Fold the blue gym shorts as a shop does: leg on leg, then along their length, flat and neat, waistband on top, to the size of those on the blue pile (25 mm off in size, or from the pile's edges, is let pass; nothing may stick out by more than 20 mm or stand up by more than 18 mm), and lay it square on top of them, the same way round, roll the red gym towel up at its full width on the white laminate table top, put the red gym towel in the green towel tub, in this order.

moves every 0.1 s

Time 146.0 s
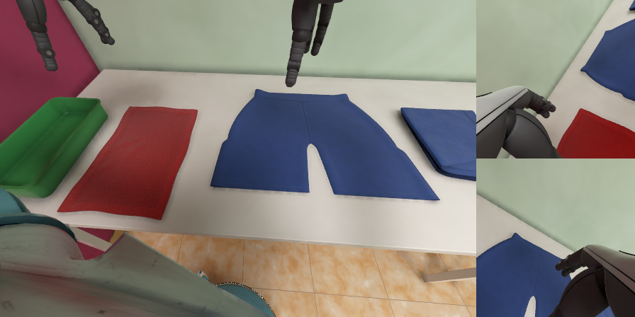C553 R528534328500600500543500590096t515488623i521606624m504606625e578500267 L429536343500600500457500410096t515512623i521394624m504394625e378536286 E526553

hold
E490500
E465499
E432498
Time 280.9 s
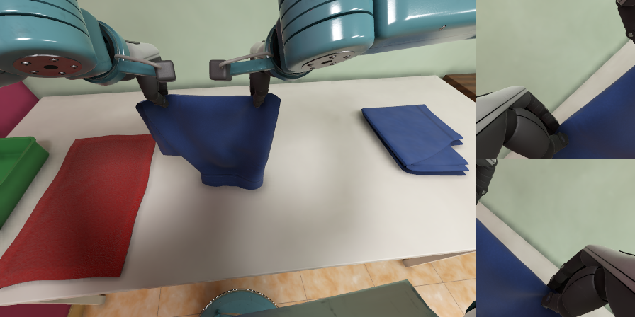C552 R511552332495598519494480598001t516539624i520556626m505555626e588510306 L465552329501598520506520402001t517458622i516441624m504443624e396524277 E490552

R498516519 L498516519499500499500
R498516518499500500500e499507503 L498516518499500499500
R499516517499500500500 L498516518499500500500
R499516517499500500500 L498517517499500500500e504505503
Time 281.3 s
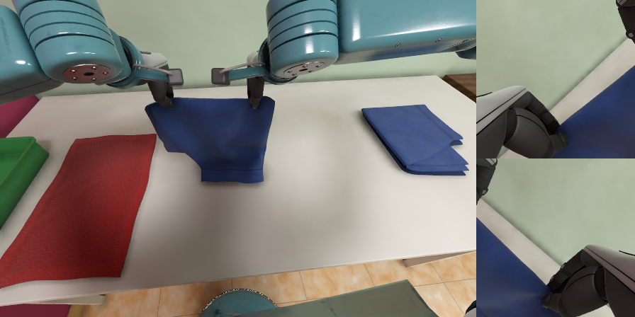C552 R510560340496598517494483598001t516539624i520556626m505555626e588514307 L465559337502598518506517402001t517458622i516441624m504443624e397529278 E490552

R499518517 L498517517499500500500
R498518517499500500500 L498517516499500500500
R498518516498500500500 L499518516499500500500
R498518516 L498518516499500500500
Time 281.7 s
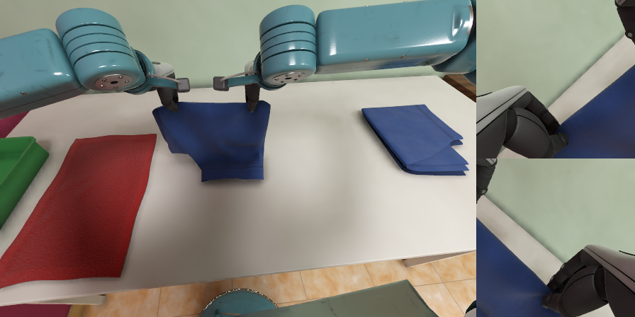C552 R510567347496599514494485599001t516539624i520556625m505555626e587519309 L464567344502599516506515401001t517458622i516441624m504443624e399532279 E490552

R498518516499500500500 L498517516499500499500
R499517517499500500500 L498517517498500499500
R499517518498500500500 L498516518
R498516519 L499516519498500500500
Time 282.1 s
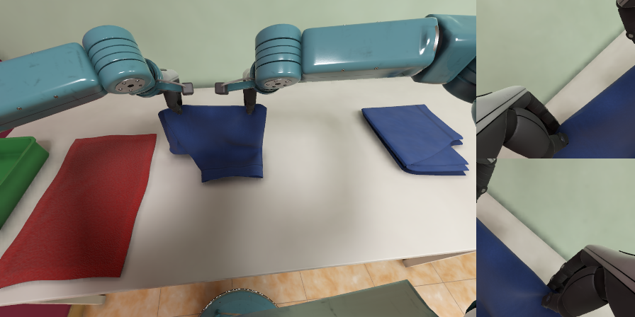C552 R509575354496599512494488599001t516539624i520556625m505555626e585523311 L463574352502599513506513401001t517458622i516441624m504443624e401536281 E490552

R498515519498500501500e493506503 L498515519
R498514519498500501500 L498515519498500500500
R498514519498500500500 L498515519498499500500
R499515519 L498515519
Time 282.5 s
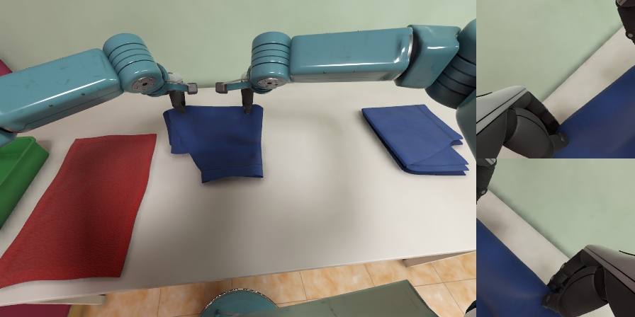C552 R508581362496600509494491599001t516539624i520556625m505555625e582526312 L462581360502600510506510401001t518458622i516441624m504443624e405539283 E490552

R499517518498500500500 L498516518499500500500
R498517517 L498517517498500500500e511504505
R498518516498500500500 L498517517498500499500m501508496e512504506
R499518516 L498517517e511506505
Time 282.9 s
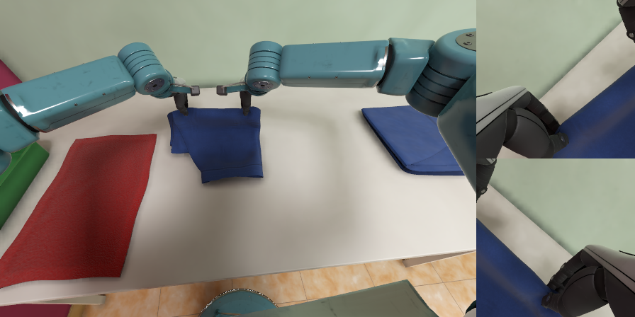C552 R507589369496600506494494600001t516539624i520556625m505555625e578531313 L461588367503600507506507400001t518458622i516441624m504443624e410541286 E490552

R499519516499500500500 L499519516499500500500
R499518516499500500500 L498519515498500500500
R498519515498500500500 L498519515498500500500
R498519515498500500500 L498519515499500500500
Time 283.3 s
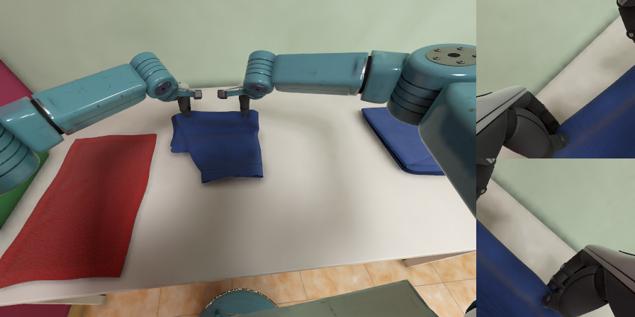C552 R507597376496600503494496600001t516539624i520556626m505555625e574535314 L461597374503600504506504400001t518458622i516442624m505443624e416545288 E490552

R499520514498500500500 L499520515499500500500
R499520514e487509501 L499519514498500500500
R499521514499500500500 L499520514
R499520514499500500500 L499520514499499500500
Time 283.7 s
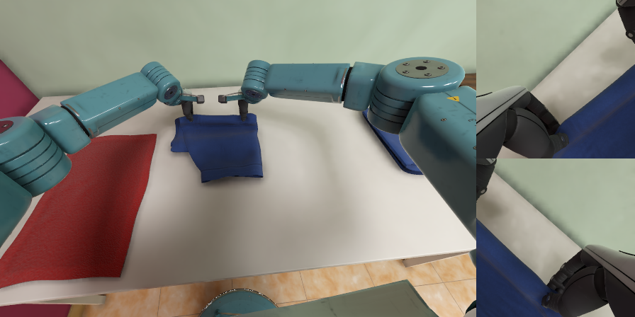C552 R506606382497600501494499600001t516539624i520556626m505555625e568540315 L460605380503600501506501400001t518458622i516442624m505443624e425549290 E490552

R499519511498500500500 L499518512499499500500
R499516509 L499516509
R499513507 L499512507500500500500
R499510505 L499509505
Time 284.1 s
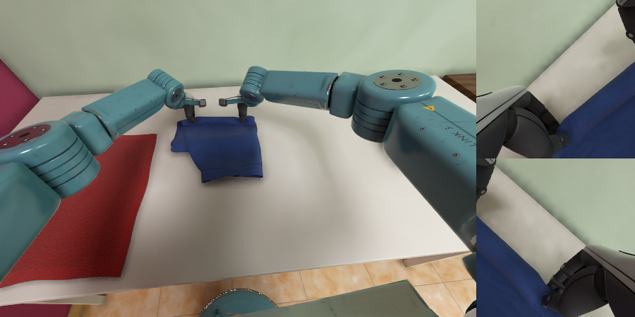C552 R506611386496600500494500600001t516539624i520556626m505555626e563545315 L460611383503600500507500400001t518458622i516442624m505443624e434551292 E490552

L499506502
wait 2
L500501500
R502502500
hold
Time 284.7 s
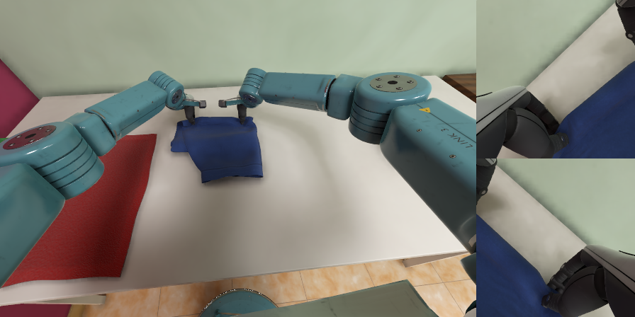C552 R505612386496600500494500600001t516539624i520556626m505555626e562546314 L460612384503600501507500400001t518458622i516441624m505443624e435552292 E490552

hold
hold
L500501501t501478489i504520492m500507497
R502502501501500500500t502524489i500483492m499492495 L500502502t501480491i504518493
R502502502t500508496i500495497m499499498 L501501502501500500500t498486494i501514495m500504498
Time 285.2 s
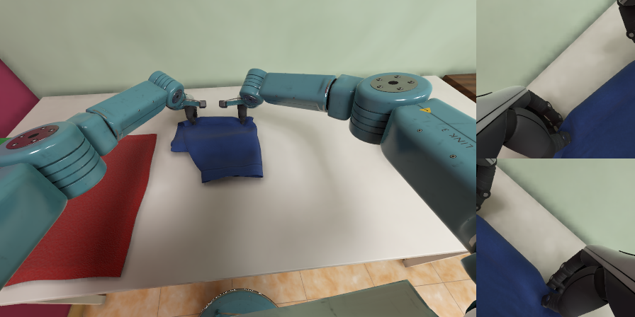C552 R506612387496600501494499600001t517539624i523556626m505555625e562546314 L460612384503600501507500400001t522459622i523442625m504444624e436552292 E490552

R502501502501500500500t499498500i500501500m499502500 L501501502t494499500i497504498m500499500
R501501502501500500500t498492500i498507500m500507500 L500501502501500499500t494509502i499497500m500494501
R501500502502500500500t498495501i499503500m500504500 L500500502501500499500t494510502m500495501
Rt498490500i499508499m500508500 L500500502502500500500t495513502i500494500m500492501
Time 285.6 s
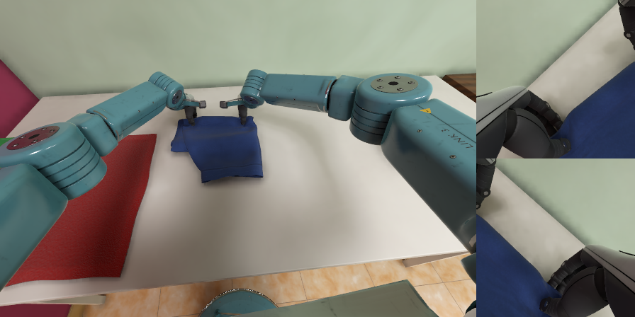C552 R506612387496600502494497600013t516533624i521561625m504561625e562546314 L460612385504600502507502400014t516467624i521438625m504438625e436552291 E490552

R500499501501500500500t498494500i500503500m500502500 Lm500496501
R500498501502500500500t498488500i500507500m500506500 L500498501502500500500t498512500i500493500m500494500
R500496501t499492500i501502500m500502500 L500496501502500500500t499507500i500498500m500499500
R500493501502500500500t499489499i500506500m500507500 L500493501502500500500t500509500i500495500m500495500
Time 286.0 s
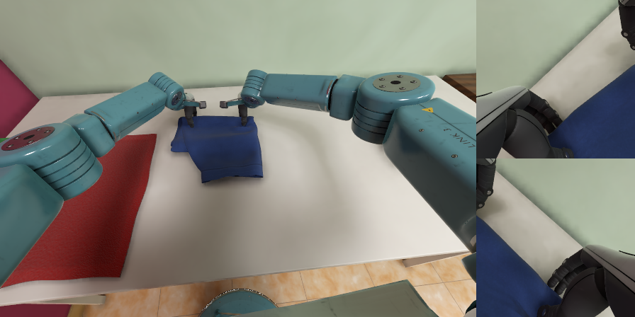C552 R506612388496600504494496600028t514524624i521567625m504566625e563546314 L460612385503600505507505400030t513478624i521432625m504433625e435552291 E490552

R500491501503500500500t500493499i500502500m500503500 L500491501502501500500t501501500i500497500m500497500
R500491500t500493500i500504500m500505500 L499491500502500500500t502500500i500496500m500496500
R500491499502500500500t501499501i500503500 L500491498502500500500m500497500
R500490497t501503501 L501490497502500500500
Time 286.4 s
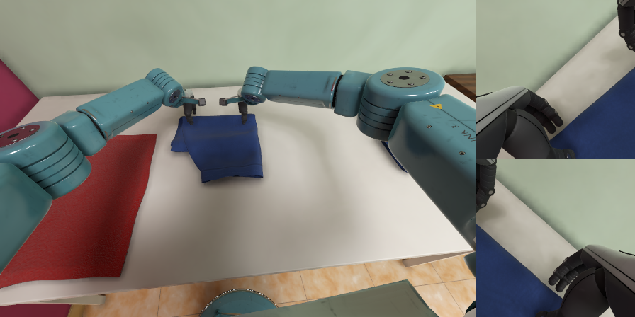C552 R506607388496600508494492599040t514517624i521572625m504572625e565544314 L460607385503600508506508401036t515479624i521428625m504428625e431551291 E490552

R501489496502500500500i500502500m500502500e506491501 L500489496i500499500m500498500
R500488495e507490501 L500488496501500500500i500499500
R500489495501500500500e507492501 L500489496502500500500e488492499
R500494497 L500493497
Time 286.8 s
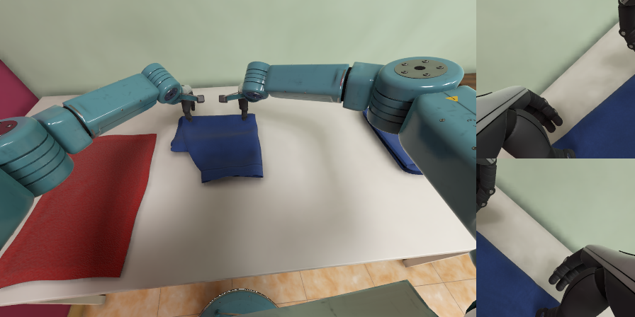C552 R506603386496599510494490599038t515520624i521573625m504573625e568540315 L460603384503599510506510401038t515479624i521427625m504427625e425549290 E490552

R500497499
hold
hold
R500501500501500500500t500499500i500501500m500501500 L501501500t500501500i500499500m500499500
R499502501t500497500i500503500m500503500 L501502501t500503500i500497500m500498500
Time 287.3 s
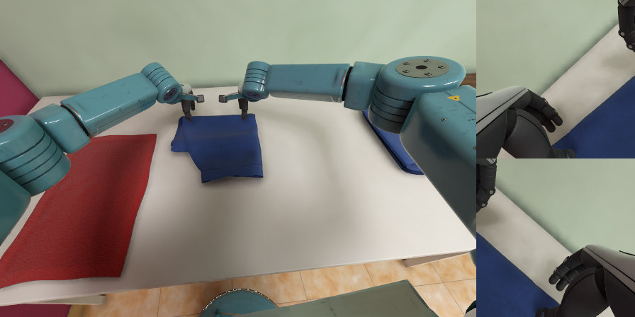C552 R506602386496599511494489599039t515520624i521574625m504574625e568540315 L460602383503599511506510401038t515480624i521426625m504426625e425548290 E490552

R499503502501500500500 L500503502501500501500m500497500
R498504502501500500500 L500504503502500501500
R497505501502500501500t500497500i500503500m500503500 L500506503t500504500i500497500m500496500
R497507501502500501500i500502500m500502500 L500507503502500500500t500503500i500498500m500498500
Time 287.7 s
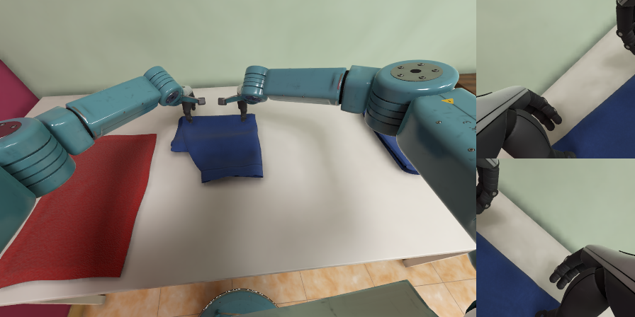C552 R505604386496599512494487599045t515517624i521577625m504577625e567541315 L460604385502599512506512401044t515483624i521424625m504423625e426549290 E490552

R499508501t500497500i500503500m500502500 L500508502t500503500i500497500m500498500
R499508501501500500500 L500509501m500499500
R500509501i500501500m500501500 L500509500
R500510501 L500509500
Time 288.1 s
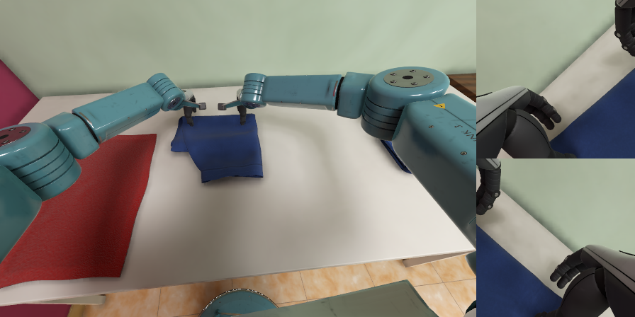C552 R505608387495599514494486599050t515514624i521579625m504579625e566544314 L460608385502599514506514401049t515485624i521421625m504421625e427551290 E490552

R500509501 L500509500
R499508500 L500509500
R500507500 L500507500
R500505500 L500505501
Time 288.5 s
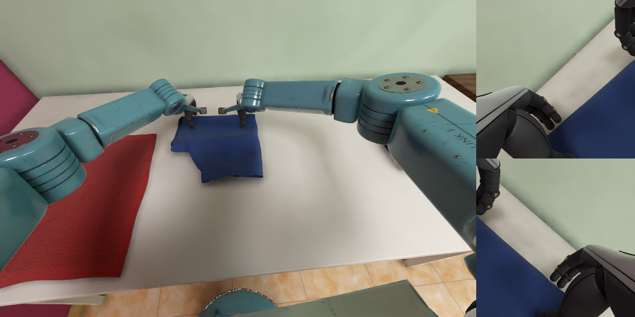C552 R505611387495599514494486599050t515514624i521579625m504579625e565546314 L460611385502599514506514401050t515485624i521421625m504421625e428553290 E490552

R500503500
L500501500
hold
Rt501500500
hold
L500501500
R500501500 L500502500
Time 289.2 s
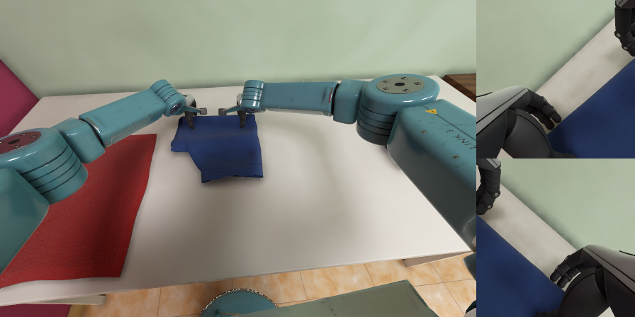C552 R505612387495599514494486599050t515514624i521579625m504579625e565546314 L460612385502599514506514401050t515486624i521421625m504421625e429554290 E490552

R500502500 L500503501
L500503501t501501500
R499502501
R499503501 L500503500t501500500
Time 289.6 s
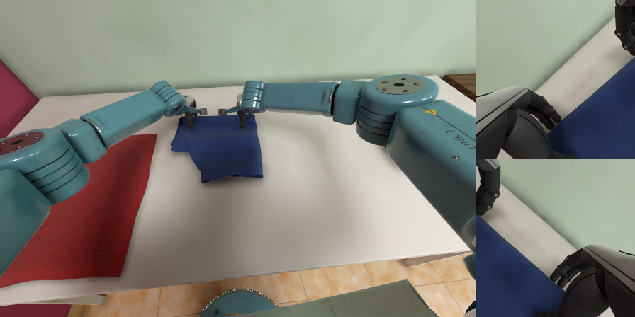C552 R505612387495599514494486599050t515515624i521579625m504579625e565546314 L460612386502599514506513401050t515486624i521421625m504421625e429554290 E490552

hold
hold
hold
R500501500t500502500i500499500m500499500 L500502500t500498500i500501500m500501500
R500501499501500500500t501507499i500495499m500497499 L500502499501500500500t501492500i500505500m500503500
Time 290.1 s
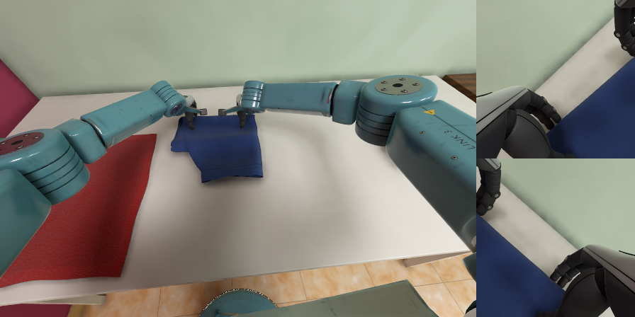C552 R505612387495599514494486599048t515515624i521579625m504579625e565547314 L460612385502599514506513401049t515485624i521421625m504421625e429554290 E490552

R500502498502500500500t500501500i500499500m500499500 L500502498502500500500t500496500i500504500m500504500
R501502497502500500500t501509499i500494499m500497499 L500502497502500500500t501491499i500506499m500504499
R501502498502500500500t502521496i500487498m500493499 L500502498502500500500t500499500i500502500m500502500
R501502498t503532490i499479495m500488497 L500502498502500500500t500495500i500503500m500502500
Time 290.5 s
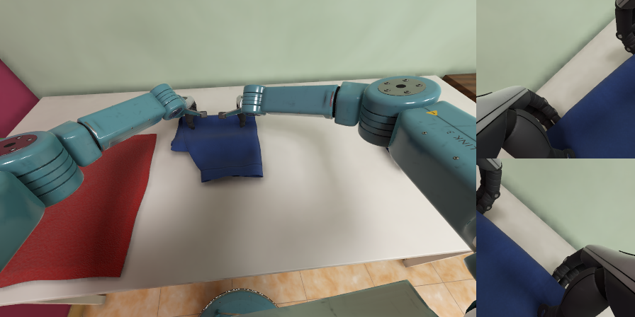C552 R505613386495599516494483598025t516530622i521568624m504573624e566547314 L460612384502599516506516402039t515479624i521426625m504425625e427554289 E490552

R501501498502501500500t503528490i499481495m500488497 L500502498502500500500t501484497i499510499m500506499
R500501498502501500500t501515495i500489497m500491498 L500503497502500500500t503472492i499518495m500511497
R500502498502500500500t500505500i500493499m500495500 L500503497t503471490i499520494m500512497
R500502498t500500501i500496500m500498501 L500502498502500500500t502484494i500512496m500509498
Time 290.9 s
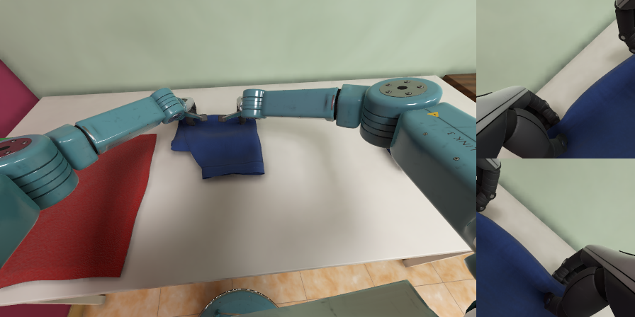C552 R505613385495598519494481598007t516541620i521561623m504564623e567547314 L460613383503598519506519402005t517458619i520439622m504437623e424555289 E490552

R500502498502500500500t500500501i500496500m500498501 L499502498t501493498i500509498
R500503498t500498502i500498501 L499502497502500501500t500497500i500507499m500502500
R500503498502500500500t499498502 L500503497i500507499
R500502498t499497501i500499500m500499500 L500503497501500500500t500500501i500505500m500502501
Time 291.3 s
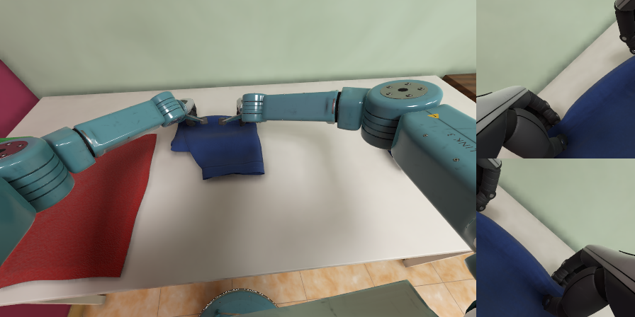C552 R505613384495597522494478597009t516539622i521562625m504564624e568548314 L460613383502598522506521402005t517459620i521439624m504438623e423556288 E490552

R500503498501500500500t499496502m500498501 L499503498501500500500t499502502i500503500m500501501
Rt499496502m500499501 Lt499504502i500502500
Rt499495501i500500501 Lt499504502
Rt499495502m500499500 Lt499504501i500501500
Ri500499500 Lt499504501
Rt499495502 Lt499504501i500500501m500500501
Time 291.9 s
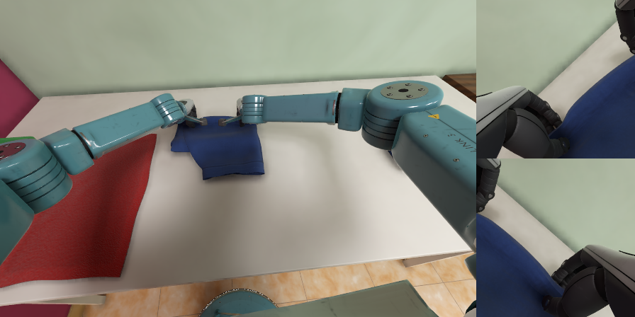C552 R505613384495597523495477597010t516538623i521563625m504563625e568549314 L460613382502597523506523403010t516464623i521439625m504438624e422557287 E490552

Rm500498500 Lt499504501
hold
hold
Lm500501500
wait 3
R501503498t500497501i500498500 L500502499t500502501i500502499
Rt500501500i500495499m500497499 L500502498t500497499i500505498m500503499
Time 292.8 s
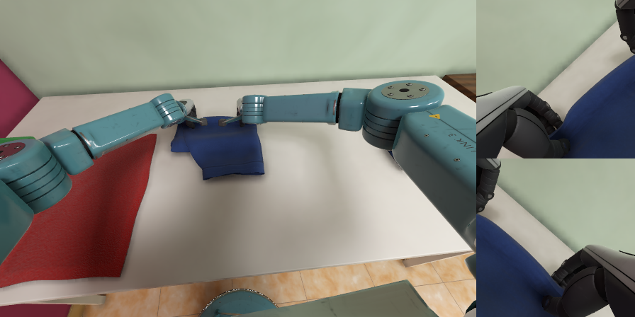C552 R505613384495597522494477597010t516538623i521562625m504563626e569548314 L460613382502597523506522403011t516465623i521439625m504438625e422556287 E490552

R500503498t501510497i500489497m500494498 L500502498t501487496i499511496m500506498
R500503498t502519492i499483494m500490496 L500502498t502478491i499516494m500509496
Rt502521491i499483493m501490496 Lt503476489i499518493m500509496
Rt502518492i499485494
Rt502517493m501492497 Lt503479491i499516494
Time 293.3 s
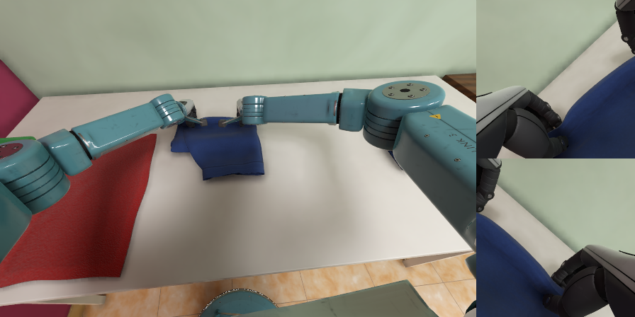C552 R505613383495597522494477597004t516540622i521559625m505560625e569548314 L460613382502597523506523403004t516460622i522442625m504442624e421557287 E490552

Rt503523489i499481492m500490496 Lt503476488i498519492m501509496
Rt503525487i499480491m500489495 Lt503474488m501510496
Rt503526487i499479491 Li499520491
hold
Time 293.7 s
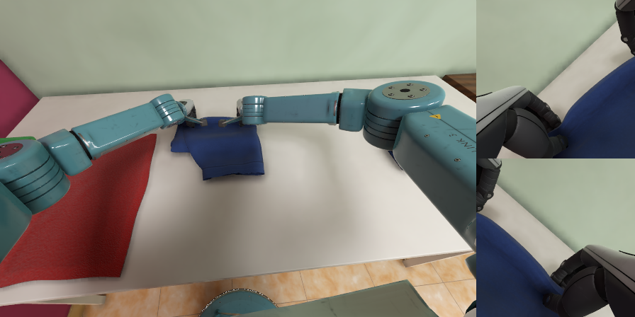C552 R505613383495597523494477597004t517540622i523559625m504560625e569549314 L460613382502597523506523403003t516460622i522442625m504442624e421557287 E490552

Rm500489495 Lt504474487i500521491m500510496
Rm500488495 Lt503473487
hold
Li490516493m501512495
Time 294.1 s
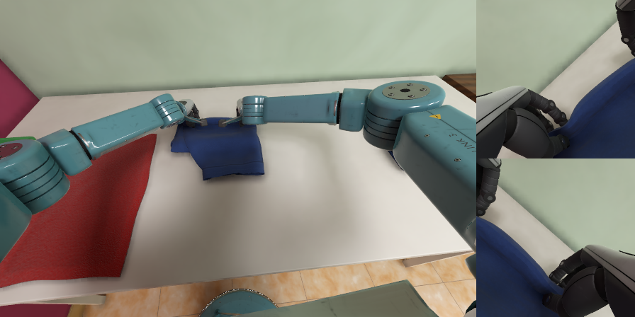C552 R505613383495597523494477597003t517540622i524558625m503559625e569549314 L460613382502597523506523403003t516461623i529445624m504441625e421557287 E490552

Rt503527487 Li490516493
Lt503472487i493518492
Lt505473487i499522490
Ri496479491 L499503500
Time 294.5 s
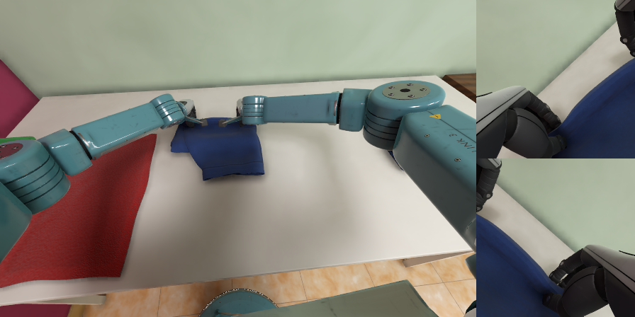C552 R505613383495597523494477597003t517540622i524558625m503559625e569549314 L460613382502597523506523403003t514460623i521442625m505442625e421557287 E490552

Lm500512495
R500502500 L499502500t505472486
R500499500m501488495 L499500500
R500495500499500500500 L499496500499499500500
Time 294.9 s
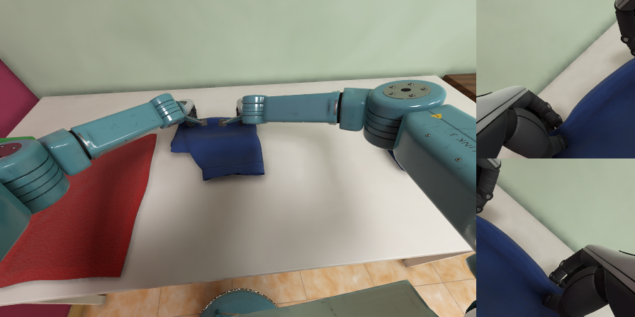C552 R505613383495597522494477597003t517540623i524558625m503559625e569548314 L460613381502597523506522403003t514460623i522443625m505442626e421556287 E490552

R500490501 L500491500
R500485501499500500500t503528486 L500486501499500500500
R499481501499499499500 L500482501
R499479500499499499500 L500480500499500500500
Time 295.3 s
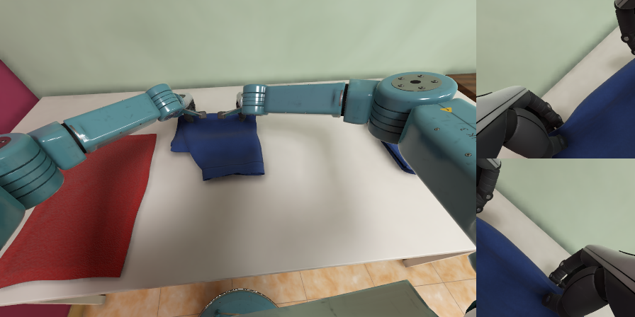C552 R505606383496598521493479598003t517540623i524558625m503558625e570545314 L460606381502598521506521402003t514460623i522443625m505442626e420554288 E490552

R500479500499500500500 L500479499
R500479499e503486501 L500479499
R500478499e503485501 L501480498
R500479498e504487500 L500479497
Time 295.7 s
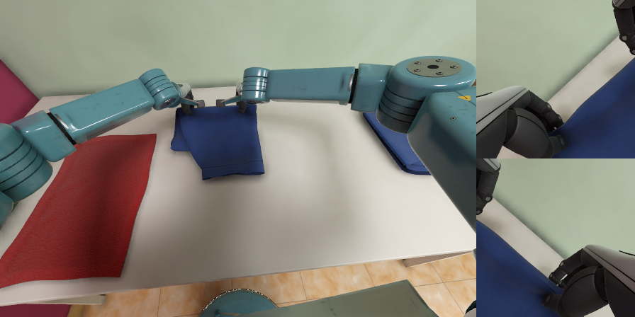C552 R505597383495598520494480598003t517540623i524558625m503558625e571540314 L461597381502598521507521402003t514460623i522443625m505442626e418550288 E490552

R501480497e505489500 L500479497
R500480496e504489500 L500480496
R500482496 L500482496
R500484497m501488494 L501484497
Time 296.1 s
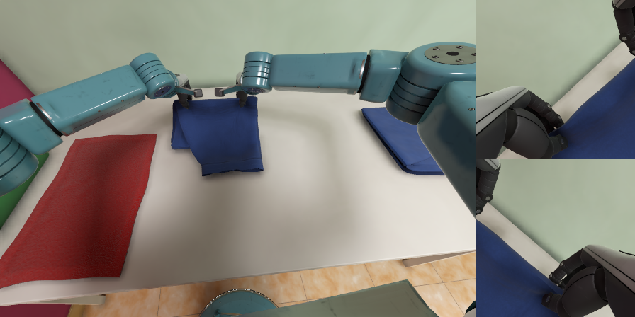C552 R505589381495598520494480598003t517540623i524558625m503558625e573535314 L460589379502598521507521402003t514460623i522443625m505442626e415546288 E490552

R501489498i496479491 L500489498
R501492499 L500493498
R500496499 L500497499
Rt502529486
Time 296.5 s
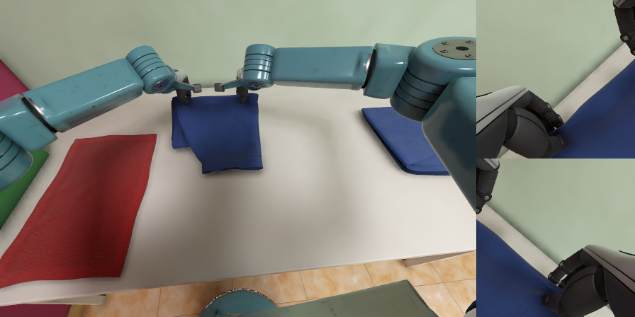C552 R505586381495598520494480598003t517539623i525557625m503558625e574533314 L461587378502598521507520402003t514460623i522443625m505442626e415544288 E490552

R500500500
L500500500
hold
Rt502530485i495479490
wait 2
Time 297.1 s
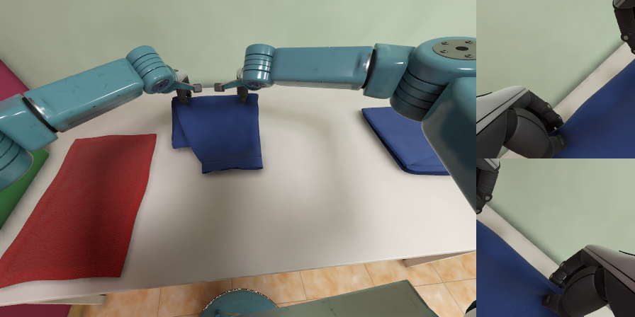C552 R505586381495598520494480598003t516540623i522557625m503558625e574533314 L461587378502598521507520402003t514460623i522443625m505442626e415544288 E490552

hold
hold
R500496500 L500496499e499494500
R500492499499500500500 L500492499499500500500
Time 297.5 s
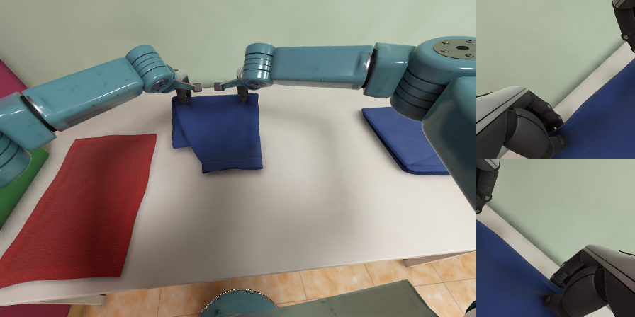C552 R505586381495598520494480598003t515540623i521558625m503557625e574533314 L461586378502598521507520402003t514460623i522443625m505442626e414543288 E490552

R500487498 L500486498
R501484497498500500500 L501483498498500499500
R501479497498500500500 L501479497497501499500
R500476496498500500500 L501476496497501500500
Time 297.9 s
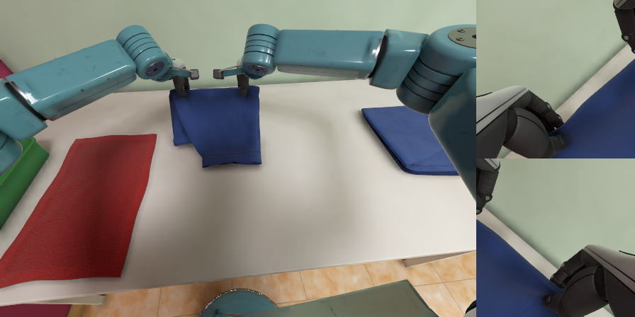C552 R505578379495598517494482598003t515540623i521558625m503557625e575530314 L461578377503598517506517402003t514460623i522443625m505442626e414539288 E490552

R500476495497500500500 L501475495498500500500
R501476495e500484499 L501475494498500500500
R501476494498500499500 L500476494498500500500
R501476493 L500476494498500500500
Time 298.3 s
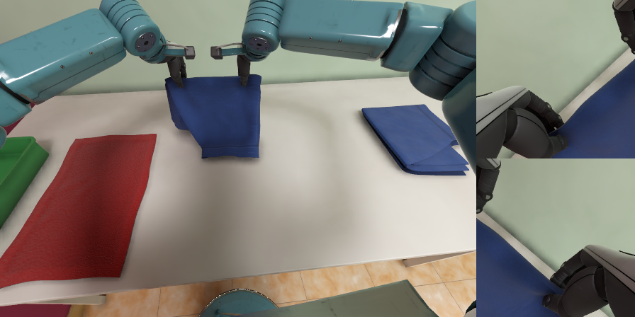C552 R505568377496599514494485599003t515540623i521558625m503557625e575524313 L461568375503599515506514401003t514460623i522443625m505442626e414534288 E490552

R500476492499500500500 L500476492e497485498
R501477492 L501476491e496485497
R501477491 L501477491e496487497
R501477491 L501478491e496488497
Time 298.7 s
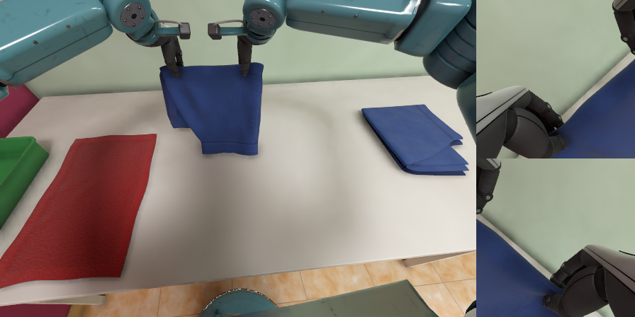C552 R506558373496599514494486599003t515540623i521558625m503557625e577519312 L462558371503599514506514401003t514460623i522443625m505442626e413528287 E490552

R501477490 L500477490
R501477489 L500477489
R501479489 L501479489
R501482491 L501483491
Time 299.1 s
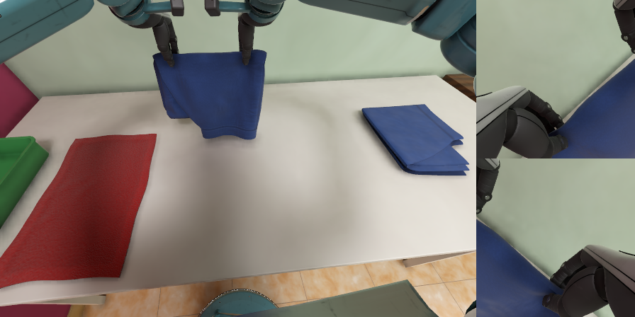C552 R506550369496599514494486599003t515540623i521558625m503557625e578514311 L462550367503599514506514401003t514460623i522443625m505442626e411523286 E490552

R501487493 L501487493
R500491495 L500491495
R500495497 L500495497
L500498499
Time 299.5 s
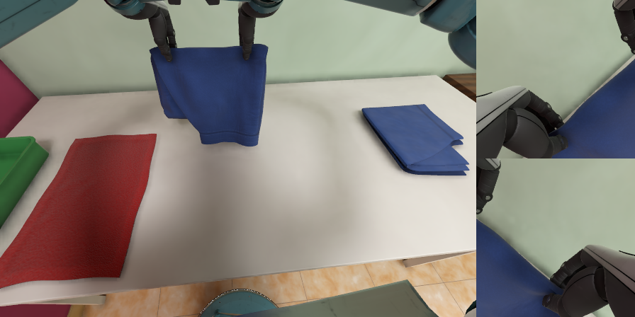C552 R506546367496599514494486599003t515540623i521558625m503557625e578512310 L462546365503599514506514401003t514460623i522443625m505442626e411522285 E490552

hold
hold
hold
hold
